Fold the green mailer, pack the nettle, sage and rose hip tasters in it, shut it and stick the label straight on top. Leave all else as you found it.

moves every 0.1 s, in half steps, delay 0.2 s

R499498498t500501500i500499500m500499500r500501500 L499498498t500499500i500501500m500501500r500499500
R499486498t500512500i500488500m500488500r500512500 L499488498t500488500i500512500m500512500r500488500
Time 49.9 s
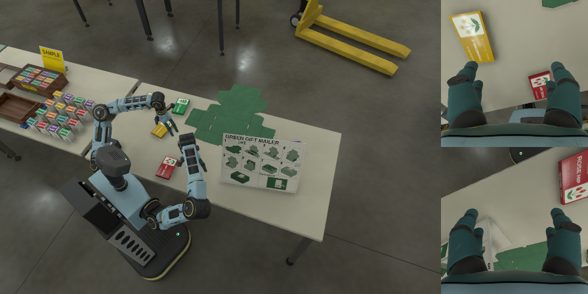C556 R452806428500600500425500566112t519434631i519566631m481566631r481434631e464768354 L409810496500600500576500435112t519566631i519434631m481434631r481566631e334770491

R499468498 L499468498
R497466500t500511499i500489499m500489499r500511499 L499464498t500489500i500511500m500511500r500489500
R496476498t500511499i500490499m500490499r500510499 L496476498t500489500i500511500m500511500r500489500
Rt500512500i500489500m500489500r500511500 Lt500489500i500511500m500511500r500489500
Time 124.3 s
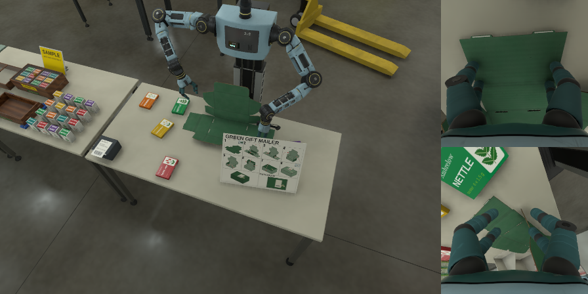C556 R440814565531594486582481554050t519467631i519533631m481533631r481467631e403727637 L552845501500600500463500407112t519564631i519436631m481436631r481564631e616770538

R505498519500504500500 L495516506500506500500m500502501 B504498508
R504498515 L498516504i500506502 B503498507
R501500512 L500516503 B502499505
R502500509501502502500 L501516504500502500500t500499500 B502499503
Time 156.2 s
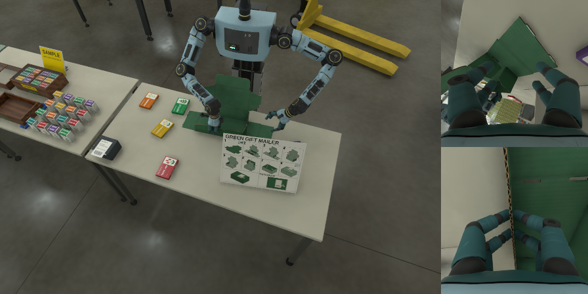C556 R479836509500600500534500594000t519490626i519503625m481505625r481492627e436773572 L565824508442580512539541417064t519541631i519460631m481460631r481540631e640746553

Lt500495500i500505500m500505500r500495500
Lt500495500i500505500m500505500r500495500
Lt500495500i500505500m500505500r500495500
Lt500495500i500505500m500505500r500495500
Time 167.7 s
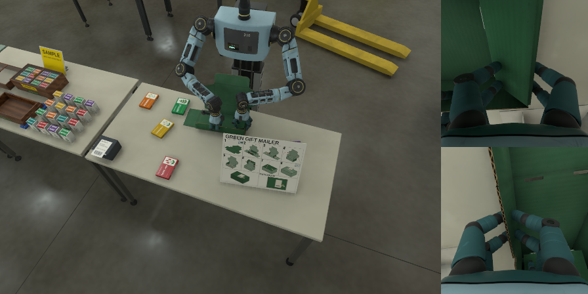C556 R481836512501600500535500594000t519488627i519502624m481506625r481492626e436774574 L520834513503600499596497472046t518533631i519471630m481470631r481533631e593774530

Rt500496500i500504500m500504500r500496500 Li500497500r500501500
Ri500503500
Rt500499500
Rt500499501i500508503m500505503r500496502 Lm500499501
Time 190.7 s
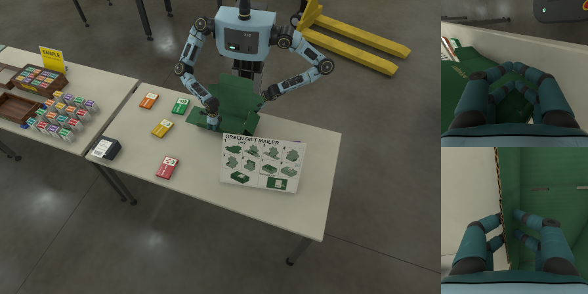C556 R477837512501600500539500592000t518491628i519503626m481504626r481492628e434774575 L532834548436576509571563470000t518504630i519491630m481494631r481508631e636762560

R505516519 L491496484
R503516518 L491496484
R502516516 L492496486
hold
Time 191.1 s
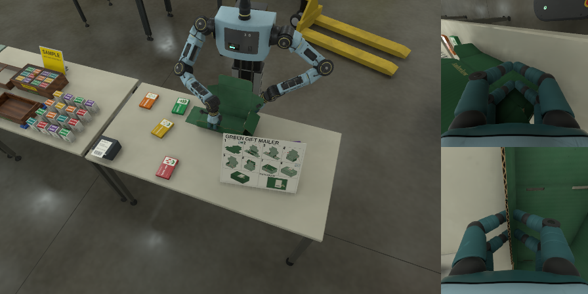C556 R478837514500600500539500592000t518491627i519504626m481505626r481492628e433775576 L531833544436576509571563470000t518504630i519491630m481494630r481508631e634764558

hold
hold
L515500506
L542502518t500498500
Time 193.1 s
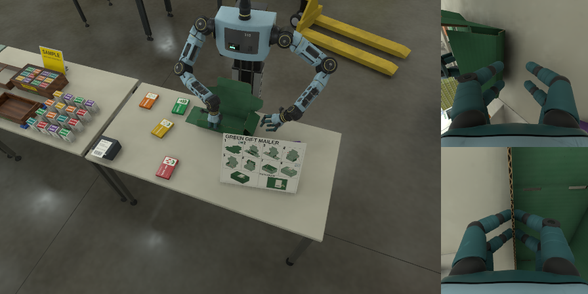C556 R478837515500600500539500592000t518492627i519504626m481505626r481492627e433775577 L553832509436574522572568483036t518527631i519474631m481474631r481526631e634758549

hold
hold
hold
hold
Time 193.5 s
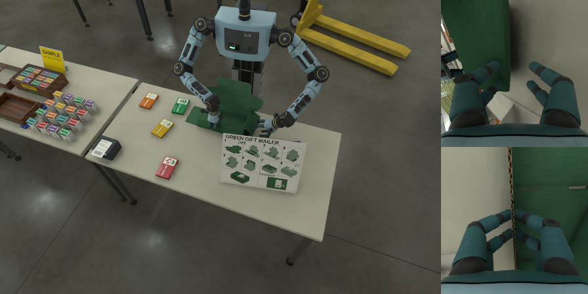C556 R478837515500600500539500592000t518492627i519504626m481505626r481493627e433775577 L544832501438574526569567473044t518530631i519470631m481470631r481530631e625765542

hold
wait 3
L483500508500500503500
L467500513
R499518506 L453500518501500504500
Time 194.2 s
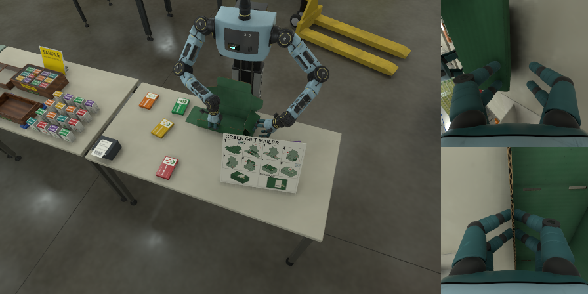C556 R478837515500600500539500592000t518492627i519504626m481505626r481493627e433775577 L544832501438574525569567473044t518531631i519470631m481470631r481530631e625765543

R498518504 L449498519t500499500i500502500m500502500r500498500
L450496521502500503500t500495499i500507499m500507499r500493499
L452496519504500505500t500494499i500509498m500510498r500491498
L458496517504500505500i500508499
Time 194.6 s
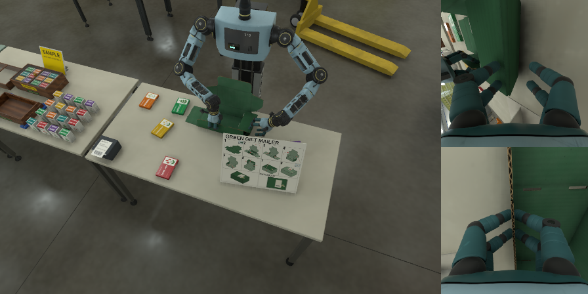C556 R478837515500600500539500592000t518492627i519504626m481505626r481493627e433775577 L537831504436573525567569473044t518530631i519470631m481470631r481529631e623767542

L464496515502500506500m500505499r500496499
L470494513m500503500
L474494509501500504500
L480492507501500504500t500496500i500505500m500505500r500495500
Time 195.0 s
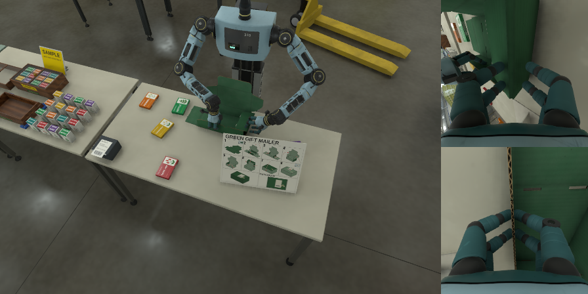C556 R478837515500600500539500592000t518492627i519504626m481505626r481493627e433775576 L530829507433570527565572474031t518525630i519478629m481477629r481522629e620769542

L485492507502500506500t500495500m500505500
L488494504503500508500i500505499m500505499r500494499
L490494503504500509500t500496499i500505499m500505499r500493499
L496496501506500511500t500496499i500505499m500505499
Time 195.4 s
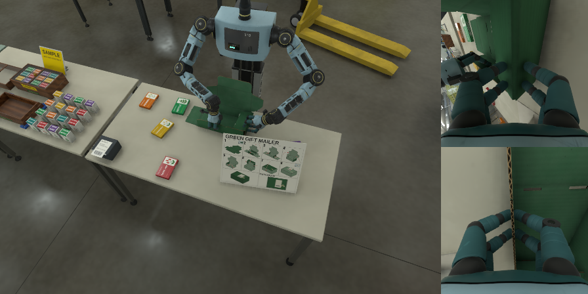C556 R478837515500600500539500592000t518492627i519504626m481505626r481493627e433775576 L527828508431568527563574475023t518521630i519481630m481482629r481520630e620770542

L498496501504500512500r500494499
L502496499505500514500t500497500i500503500m500503500
L502496499504500515500i500503500m500503500r500494499
L502498499503500510500t500497500m500503500
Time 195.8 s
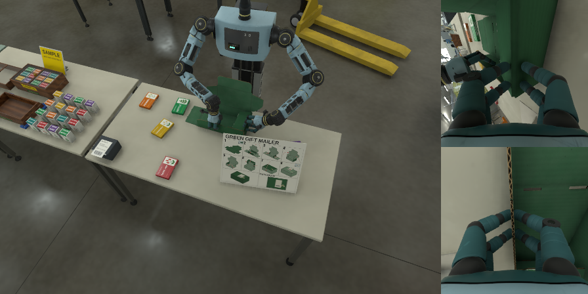C556 R478837515500600500539500592000t518492627i519504626m481505626r481493627e433775576 L527827508427562529558578477016t518518629i519485629m481486629r481517630e619771543

Lt500497500i500503500m500503500r500495499
Lm500503500r500495499
Lt500497500i500504499m500504499r500494499
hold
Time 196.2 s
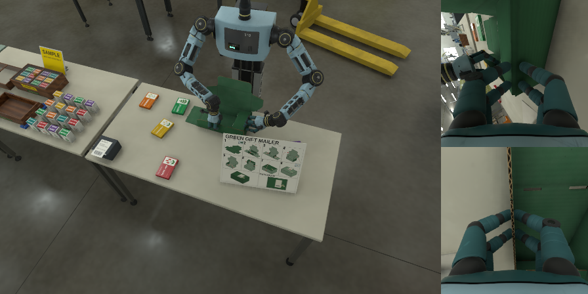C556 R478837515500600500539500592000t518492627i519504626m481505626r481493627e433775576 L527827508424557530553582479011t518515630i519487630m481487629r481514630e619772544

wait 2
L497504502
L497508502
L497512502i500504498
L497514502i500505498m500505498
L497518502r500497499
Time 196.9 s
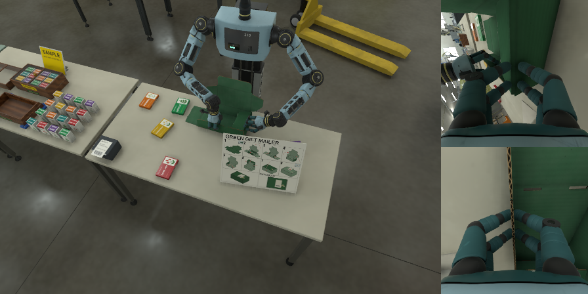C556 R478837515500600500539500592000t518492627i519504626m481505626r481493627e433775576 L527827508424557530553582478009t518513630i519487630m481487630r481513630e619772544

L495518504i500507498m500507498
L495520504i500506499m500506499
L495522504i500507498m500507498
L495524504
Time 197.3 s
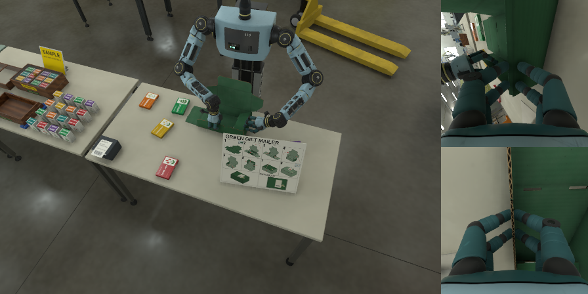C556 R478837515500600500539500592000t518492627i519504626m481505626r481493627e433775576 L527828508423557530553582479012t518512630i519484630m481484630r481509628e619772544

L495524504
L494526505
L494526505i500511497m500511497
Lt500499499i500513496m500513496r500501501
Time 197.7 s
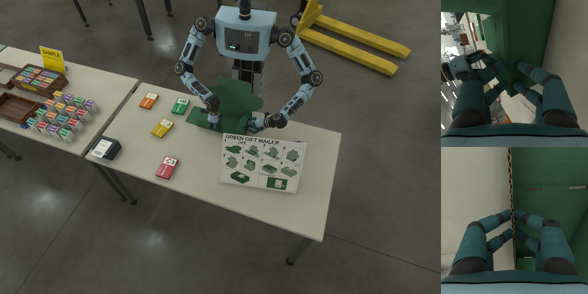C556 R478837515500600500539500592000t518492627i519504626m481505626r481493627e433775576 L528830508423556530552583479016t518512630i519480631m481480631r481507627e618773544

Lt500498499i500516496m500516496r500500501
L494522505t500498499i500518495m500517495r500499500
Lt500498499i500519494m500519494r500498500
Lt500497499i500520494m500520494r500497500
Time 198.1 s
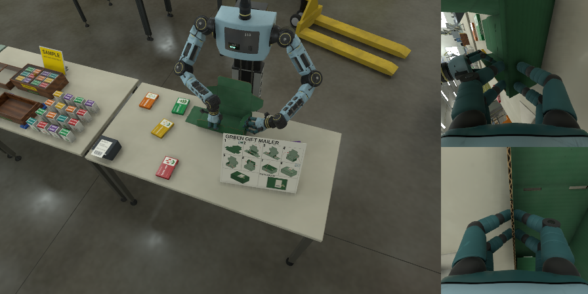C556 R478837515500600500539500592000t518492627i519504626m481505626r481493627e433775576 L528830508423556530552583479016t518511629i519478631m481478632r481506627e618773544

R496502498500500500500 L496502498500500500500t500497499i500522493m500522493r500495499
Lt500497499i500523492m500523492r500494498
Li500523491m500523491r500492497
L497506500t500496498i500522492
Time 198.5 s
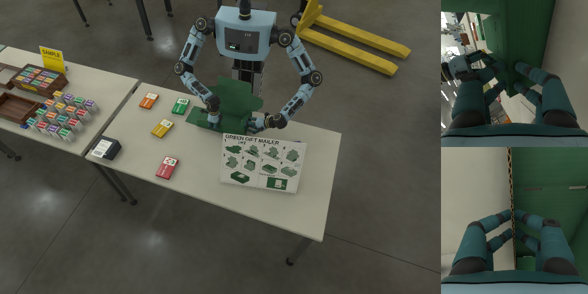C556 R478836515500600500539500592000t518492627i519505626m481505627r481493627e433775576 L528830508422556530551583479013t518509628i519479631m481480631r481507627e618774545

Li500521492m500521492r500490496
hold
R498506501 L496510501r500489495
R501512502 L494516502502500496500
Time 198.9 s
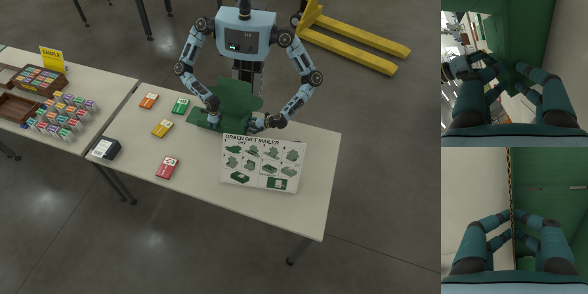C556 R478836515500600500539500592000t518492627i519505626m481505627r481493627e433775576 L528829507422556530552583479012t518509628i519481631m481481631r481509628e618773545

R501518502 L494522505501502494500
L494522505501502494500
R501518502 Li500522491m500522491r500491496
Lr500492497
Li500524490m500524490r500491497
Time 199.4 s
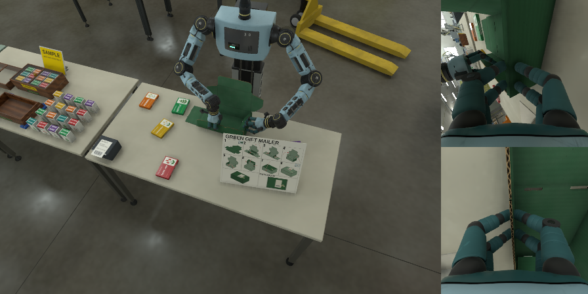C556 R478837515500600499540500592000t518492627i519504626m481505627r481493627e433775576 L527830508424557530553582478011t518508627i519480632m481480632r481507627e617773544

Lt500497499i500525489m500525489
Li500526488m500527488r500489496
Lt500496499i500528488m500528488
Lt500495499i500529487m500529487r500488495
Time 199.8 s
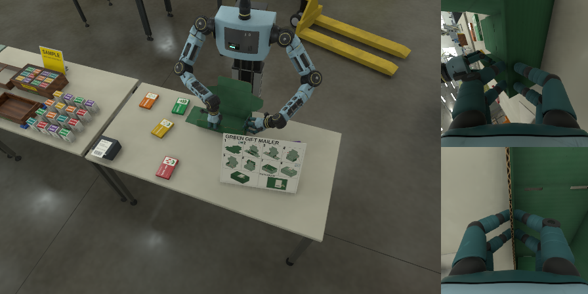C556 R478837515500600499540500592000t519492627i519504626m481505626r481493627e433775576 L527830508424558530554582478010t518507626i519480632m481480632r481506626e617773544

Lt500495498i500530486m500530486r500487494
Lt500494498i500531485m500531485r500486493
L494516505500500497500t500496499i500523491m500523491r500490496
L491516504494500482500t500499500i500507498m500507498r500497499
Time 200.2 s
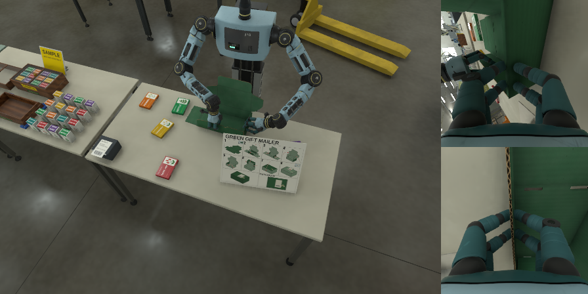C556 R478837515500600499540500592000t519492627i519504626m481505626r481493627e433775576 L528830508424558530554581478010t518506626i519480632m481480632r481505626e617773544

L486518508489500466500t500501500i500499500m500499500r500501500
L483520508484502457500
L482518509484502452500
L482514506482502453500r500502502
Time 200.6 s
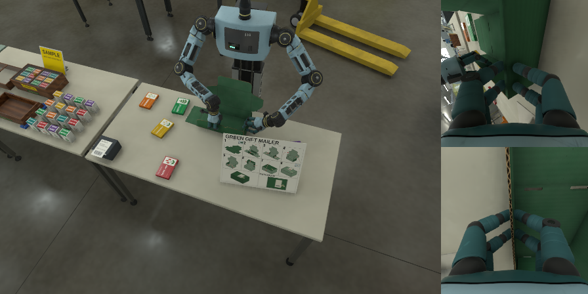C556 R478837515500600499540500592000t519492627i519504626m481505626r481493627e433775576 L527831508430566528561575476012t518505625i519477632m481477632r481503624e618772543

L483512508481500452500
L483514508481500452500i500504499m500504499
L482516506481500452500t500508505i500507498m500508498r500508505
L482518506482500451500t500505504i500511497m500511497r500503504
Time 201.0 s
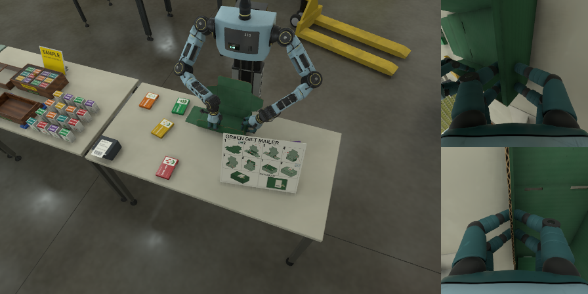C556 R478837515500600500540500592000t519492627i519504626m481505626r481493627e433775576 L526834508452585519579552468014t518507625i519477632m481477632r481507625e615770538

L482520506481500452500t500502501i500506498m500506498r500500501
L485520504481500452500t500496497i500498500m500498500r500495497
L485524504481500452500t500494497i500493502m500493502
L484530505481500452500t500497498i500492502m500492502r500497497
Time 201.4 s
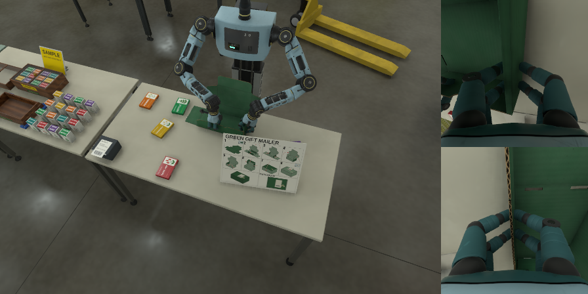C556 R478837515500600500539500592000t519492627i519504626m481505626r481493627e433775576 L525837509479597509590523464014t518514629i519484630m481484630r481514629e606771533

L482534506482500456500
L485526507488500471500t500497498
L488514504t500495498i500499500m500499500r500495498
Lt500493498r500492498
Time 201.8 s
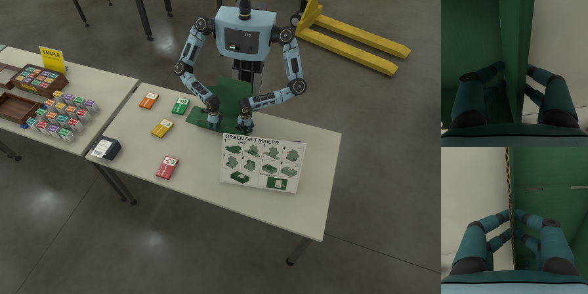C556 R478837515500600500539500592000t519492627i519504626m481505626r481493627e433775576 L524841509507600498593492463022t518515628i519476632m481476632r481515627e593773529

Lt500505503i500507499m500508499r500506503
Lt500506503r500507503
Li500507499m500504499
Li500506499m500499499
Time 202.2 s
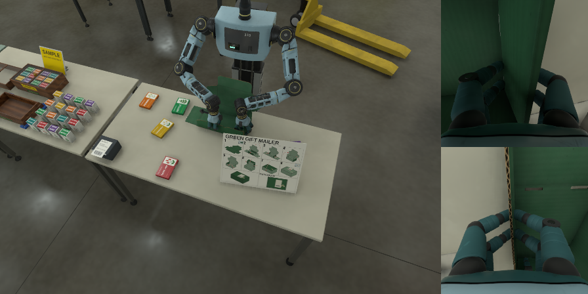C556 R478837515500600500540500592000t519492627i519504626m481505626r481493627e433775576 L524842509513599495592486463024t518517629i519476632m481476632r481517628e589774529

Li500505500r500501501
Lt500494498i500508497m500510497r500492498
Lt500484494i500521490m500525490r500478492
Lt500476490i500531482m500535482r500467484
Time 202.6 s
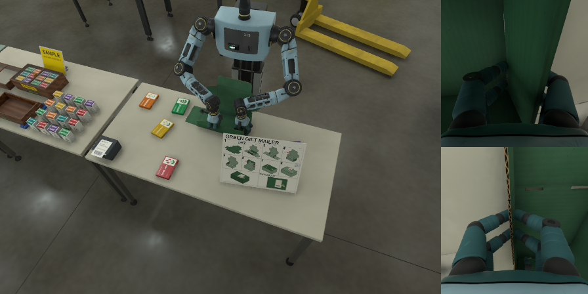C556 R478837515500600500539500592000t519492627i519504626m481505626r481493627e433775576 L523843510513599495592486463023t518523631i519483631m481480631r481523631e589774529

L497500502500502500500t500477490i500527484m500528483r500468483
Li500516491m500518489
Lt500481491
hold
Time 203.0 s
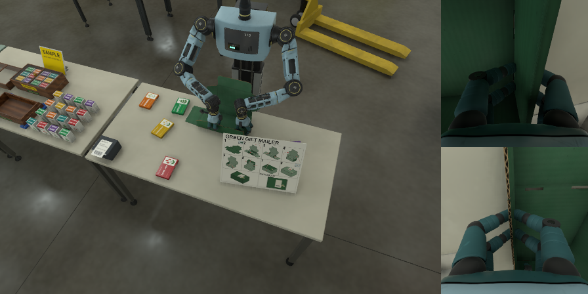C556 R478837515500600500539500592000t519492627i519504626m481505626r481493627e433775576 L524843509514599495592486463003t518516629i519497626m481497625r481516629e589774529

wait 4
L494502502
L494508502i500515492r500471483
L494512502
L494516502t500485493i500511494m500513492r500477488
L494516502t500495498i500504498m500505498r500492497
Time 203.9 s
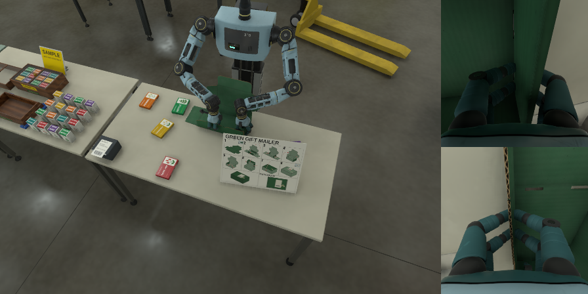C556 R478837515500600499539500592000t519491627i519504626m481505626r481493627e433775576 L524843509514599495592485463003t518515629i519496626m481497626r481516629e589774529

L494516502t500501500i500499500m500499500r500501500
Lt500502500i500497500m500497500r500502500
Li500497501m500497501
hold
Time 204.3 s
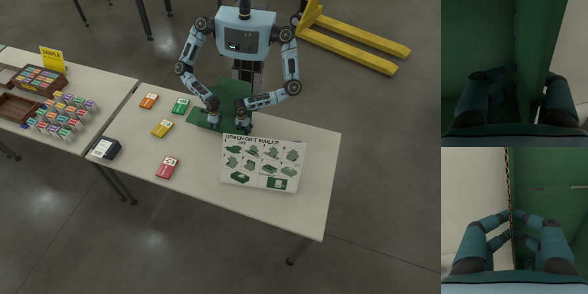C556 R478837515500600499539500592000t519492627i519504626m481505626r481493627e433775576 L523844510514599495592485463006t518518629i519496626m481497625r481519629e588774529

L498496501501500504500
L506472498506500518500i500499500m500499500
L514444495512500531500
L515420493515500539500
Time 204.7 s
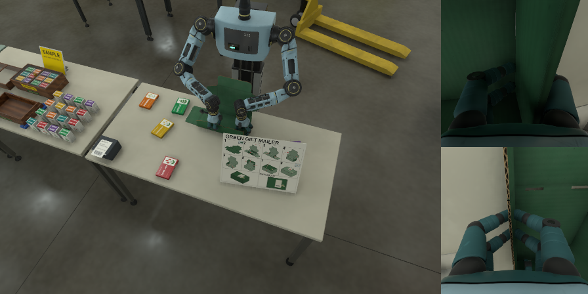C556 R478837515500600499539500592000t519492627i519504626m481505626r481493627e433775576 L523845510512599495592487463010t518520629i519494626m481494626r481521629e589774529

L514414495515500536500t500500502i500487505m500486505r500500502
L511422494513500530500t500501501i500497503m500497503r500498501
L512436496512500526500t500496499i500505499m500505499r500491498
L514458495509500521500t500488495i500519491m500519491r500480491
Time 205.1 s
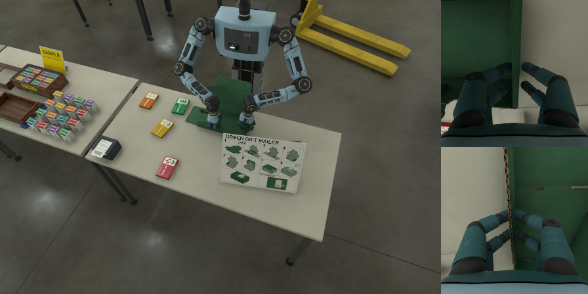C556 R478837515500600499539500592000t519492627i519504626m481505626r481493627e433775576 L525832509491600503592510463015t518519630i519488629m481488629r481519630e601771530

L515478493507500515500t500499501i500496502m500496502r500499501
L514494495506500511500t500501503r500503503
L509500496t500502503m500489505r500505504
L504502499502500503500t500498499i500504499m500505499r500496499
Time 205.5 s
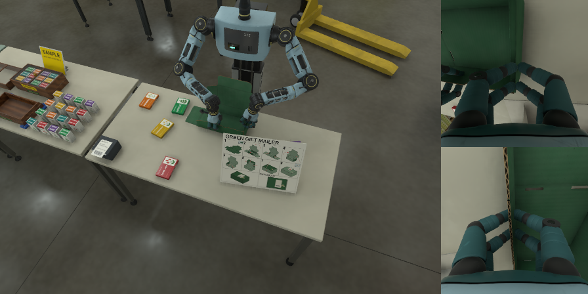C556 R478837515500600499539500592000t519492627i519504626m481505626r481493627e433775576 L527824508479597508590523463004t518514629i519494628m481493628r481511628e609767531

L502502499t500501500i500499500m500499500r500501500
Lt500496498i500508497m500508497r500493497e502494496
Lt500491497i500512495m500512495r500488495
Lt500490496i500515493m500514493r500486494
